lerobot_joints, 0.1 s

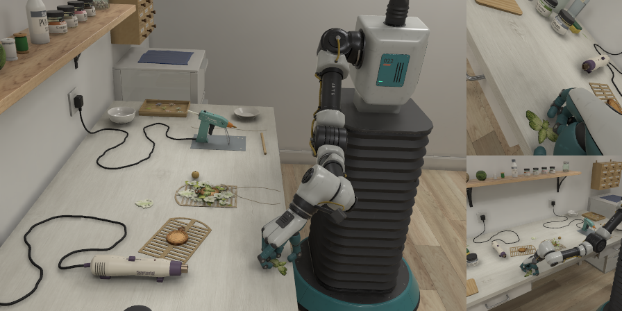R joints 50 5 51 -28 -74 60, 654 -362 -4, 1 0 -100, 50 -87 0, 28, tips 15 17 107, 16 77 107, 6 44 74, -10 40 66, -22 39 59. Torso joints 251. Camera 1586 -466 739, -90 -2 -44, -3 100 3
{"j1.pos": 49.8, "j2.pos": 4.6, "j3.pos": 51.2, "j4.pos": -28.3, "j5.pos": -74.3, "j6.pos": 60.4, "grip.pos": 29, "thumb_x.pos": 15.5, "thumb_y.pos": 17.3, "thumb_z.pos": 106.7, "index_x.pos": 16.2, "index_y.pos": 76.9, "index_z.pos": 107.3, "middle_x.pos": 6.2, "middle_y.pos": 43.8, "middle_z.pos": 74.1, "ring_x.pos": -9.7, "ring_y.pos": 40.5, "ring_z.pos": 65.6, "little_x.pos": -21.6, "little_y.pos": 39.0, "little_z.pos": 59.4, "t1.pos": 251.0}

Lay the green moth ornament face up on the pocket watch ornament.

{"j1.pos": 49.6, "j2.pos": 4.6, "j3.pos": 51.2, "j4.pos": -28.4, "j5.pos": -74.2, "j6.pos": 60.5, "grip.pos": 22, "thumb_x.pos": 16.5, "thumb_y.pos": 22.9, "thumb_z.pos": 106.7, "index_x.pos": 16.2, "index_y.pos": 72.7, "index_z.pos": 108.3, "middle_x.pos": 6.2, "middle_y.pos": 43.9, "middle_z.pos": 73.9, "ring_x.pos": -9.8, "ring_y.pos": 40.7, "ring_z.pos": 64.9, "little_x.pos": -21.5, "little_y.pos": 39.1, "little_z.pos": 59.5, "t1.pos": 250.7}
